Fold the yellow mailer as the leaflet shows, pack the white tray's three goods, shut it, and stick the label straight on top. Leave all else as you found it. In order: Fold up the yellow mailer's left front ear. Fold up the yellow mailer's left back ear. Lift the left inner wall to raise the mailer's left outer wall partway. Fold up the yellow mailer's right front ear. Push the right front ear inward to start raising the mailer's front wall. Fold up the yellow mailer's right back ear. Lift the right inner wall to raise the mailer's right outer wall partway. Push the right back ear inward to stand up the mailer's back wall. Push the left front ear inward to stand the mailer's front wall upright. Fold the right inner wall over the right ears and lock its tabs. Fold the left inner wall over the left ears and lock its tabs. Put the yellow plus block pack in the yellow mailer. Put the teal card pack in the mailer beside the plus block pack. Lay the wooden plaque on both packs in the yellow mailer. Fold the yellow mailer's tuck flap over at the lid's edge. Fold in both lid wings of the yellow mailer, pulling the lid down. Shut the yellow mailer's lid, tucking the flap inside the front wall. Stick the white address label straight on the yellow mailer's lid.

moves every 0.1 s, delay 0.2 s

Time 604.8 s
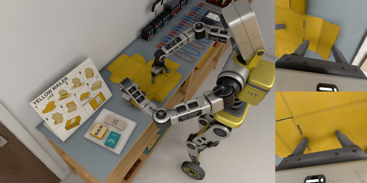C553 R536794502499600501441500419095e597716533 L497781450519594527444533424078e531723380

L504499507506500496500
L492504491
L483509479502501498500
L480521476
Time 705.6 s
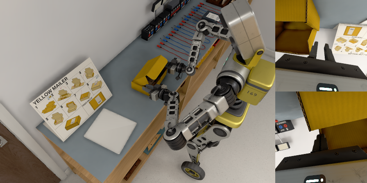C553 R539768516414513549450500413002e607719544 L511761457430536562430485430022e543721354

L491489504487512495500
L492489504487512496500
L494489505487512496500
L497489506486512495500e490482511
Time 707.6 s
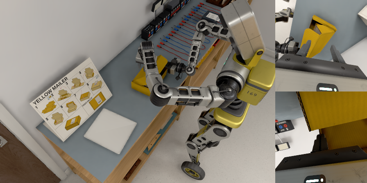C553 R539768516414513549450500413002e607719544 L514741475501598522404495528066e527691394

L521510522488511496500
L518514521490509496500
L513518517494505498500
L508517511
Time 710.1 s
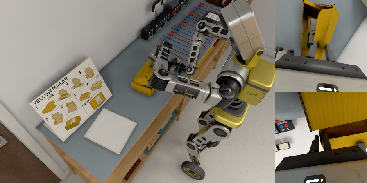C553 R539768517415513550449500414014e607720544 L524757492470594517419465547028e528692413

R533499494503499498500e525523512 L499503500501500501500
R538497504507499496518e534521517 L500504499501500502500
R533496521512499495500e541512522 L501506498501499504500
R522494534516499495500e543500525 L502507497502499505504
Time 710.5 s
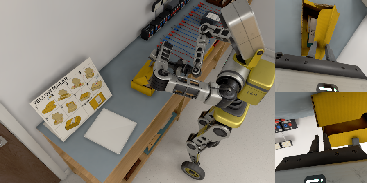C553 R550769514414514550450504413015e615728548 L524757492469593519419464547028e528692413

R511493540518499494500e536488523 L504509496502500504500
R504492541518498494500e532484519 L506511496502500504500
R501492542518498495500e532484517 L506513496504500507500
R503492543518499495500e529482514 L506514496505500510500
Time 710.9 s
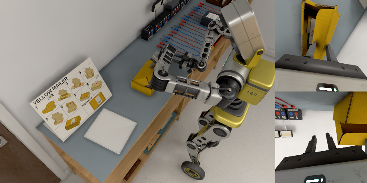C553 R559766527415510551453525416032e632729558 L526759491463591521422458545033e528692412

R511493544518499493500e536481513 L505514496506499511500
R519494545517499492500e547484511 L505514496506500511500
R527495545514500492500e555489506 L504514497506500511500
R533496542512501493500 L504512498505500509504
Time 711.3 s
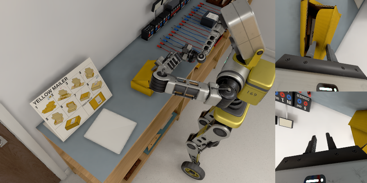C553 R561763546414504551458552425032e647721564 L528764490451583528428444541033e527695412

R538498538510502493500 L504511497
R540498536509502492500 L504510497500500500503
R542499534508502492500 L504508497497500495500e501499502
R543500533507503493500 L504505498495500492500
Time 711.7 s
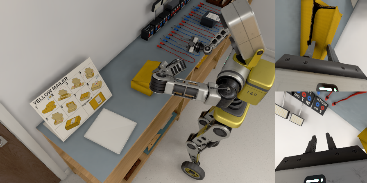C553 R575761564415504553465570437032e671715566 L530769489442574534436432537039e527699414

R544500533506503493500 L503503498495500491500
R544500533506503493500 L503503498495499490500
R544500533507503493500 L503503497493499488500
R543500532507503492500 L504504497491500486500
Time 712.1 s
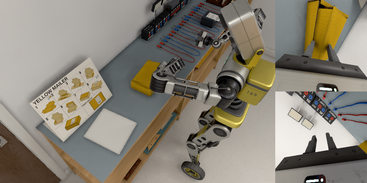C553 R597761581418509557472581448032e692709559 L532772488450582529429443541042e527698414

R544499533506503492500 L504504498490500484500
R544499533506502493500 L504504498491500484500
R544500533506502493500 L504505498491500484500
R544500532506503493500 L503506498491500484500
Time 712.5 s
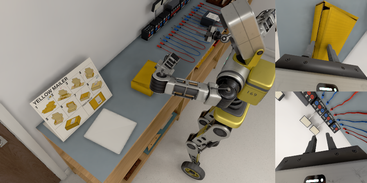C553 R616760595422512561480588457032e707703550 L534773487469594517419465547042e527698413

R544500533507503493500 L503507498491500484500
R544500533507503492500 L502507499492500486500
R544500533506503492500 L501507499494500490500e502504509
R543499532506503493500 L501507500497500495500e501503505
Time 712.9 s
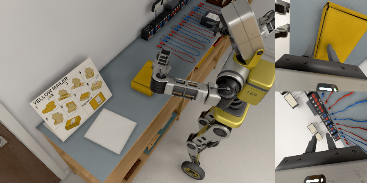C553 R636760609425514565489594467032e714699543 L535775486493600505414491550042e527700415

R544499532507503493500 L500507500499500498500
R544499533507503493500e497498503 L500507500
R544500533506503493500e496503505
R544499533506503492500e494503507 L500502500
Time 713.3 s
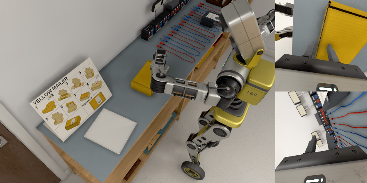C553 R653760622429516569497597475032e715697542 L535777486500600501413500550041e528702417

R543499533506503492500e490506512 L500494500499500500500
R543500531506503493500e488509513 L499483500499500500460
R535500526505502494500 L493472505
R525499519504502496500 L484467510
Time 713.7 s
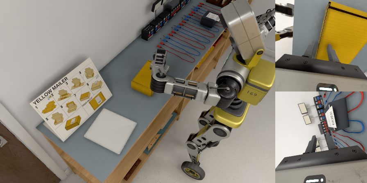C553 R674760638434517574509598485032e712699546 L535776486500600500413500550041e528702417

R512499510 L475471515
R504500503501501499500 L469477519
L467481520
L468483519e509494522
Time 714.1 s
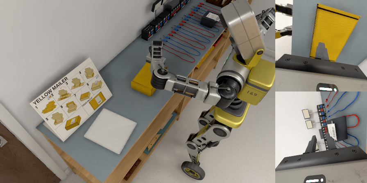C553 R683759644436517575514599490032e707702550 L529764490500600500413500550000e529697419

L475486515e508496519
L483490511e506499515
L492496505
R499500500 L497499501
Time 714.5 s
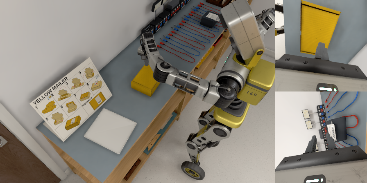C553 R683759644437517576515598490032e707702550 L515756498500600500413501550000e532695428

hold
hold
R497509501501500502494
R493519503502500503500
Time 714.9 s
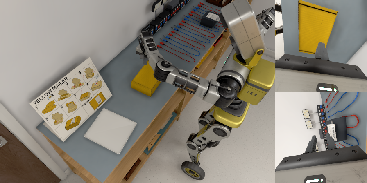C553 R683759644437517576515598490032e707702550 L514756499500600500413500550000e533695430

R488529507503501504500
R485534508503501504500e461538520
R482528509503501504500e472538510
R484522509502501503500e481533502
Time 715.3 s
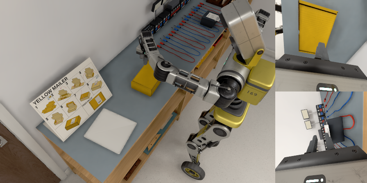C553 R679768646436512576510599493026e698708557 L514756499500600500413500550000e533695430

R485511510501501502500e488522501
R488504509501501501497e493512500
R493502505
hold
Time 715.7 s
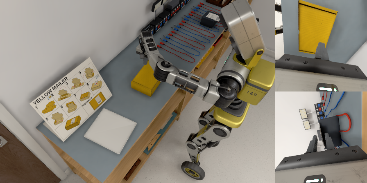C553 R673776650437507577506600496026e688722559 L514755499500600500413500550000e533696430

R500500500
R500500500500500500477
hold
hold
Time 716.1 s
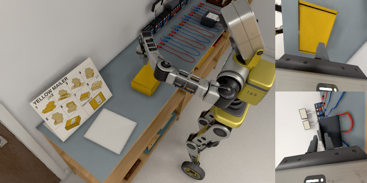C553 R671776651437506577506600496023e687724559 L514756499500600500413500550000e533696430

hold
R501501499
R504490497499500499500
R507477493
R506465485
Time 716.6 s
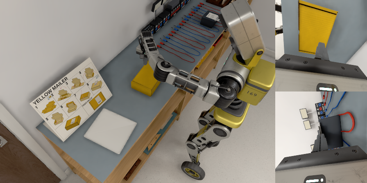C553 R671775651437505577505600497000e688723559 L514756499500600500413500550000e533696430

R497463478500498500500
R479475472500496501500
R463489467500496501500
R456497465500496501500
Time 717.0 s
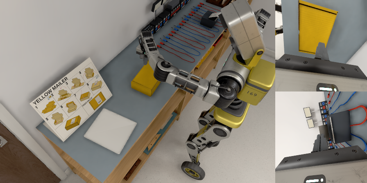C553 R673763645437507577506600496000e700706555 L514756499500600500413500550000e533696430

R456499465501495500500
R457500466501495500500
R457500466500496501500
R457500465500496501500
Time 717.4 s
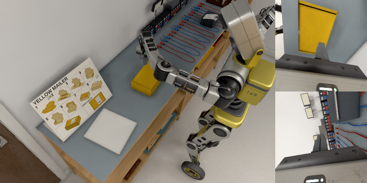C553 R658760633433506574505600496000e706698550 L514756499500600500413500550000e533696430

R457500466501496501500
R457500466501496501500
R457500466500496501500
R457500465500496501500
